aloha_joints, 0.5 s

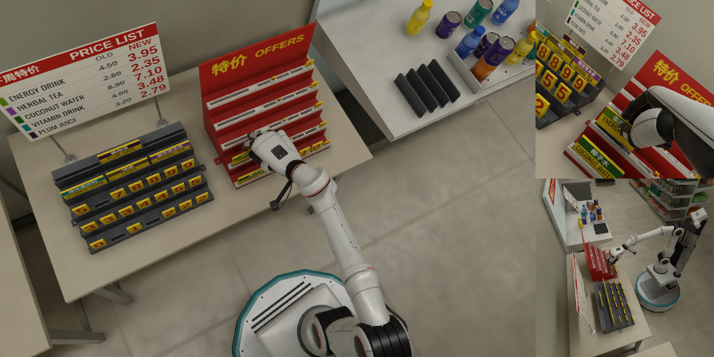R joints 21 -12 123 55 27 -80, 620 -101 131, 39 0 -92, 92 6 39, 0, tips 25 75 170, 31 96 181, 4 91 183, -13 47 95, -28 47 89. Torso joints 262. Base. Camera 223 278 1353, 24 -28 -93, -58 -81 9
[0.371, -0.212, 2.140, 0.957, 0.472, -1.396, 0.00, 0.025, 0.075, 0.170, 0.031, 0.096, 0.181, 0.004, 0.091, 0.183, -0.013, 0.047, 0.095, -0.028, 0.047, 0.089, 0.262, 0.000, 0.000, 0.000]

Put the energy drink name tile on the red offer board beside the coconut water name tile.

[0.357, -0.196, 2.126, 0.858, 0.454, -1.243, 0.00, 0.024, 0.084, 0.166, 0.031, 0.088, 0.180, 0.005, 0.084, 0.181, -0.013, 0.046, 0.095, -0.027, 0.048, 0.089, 0.262, 0.000, 0.000, 0.000]
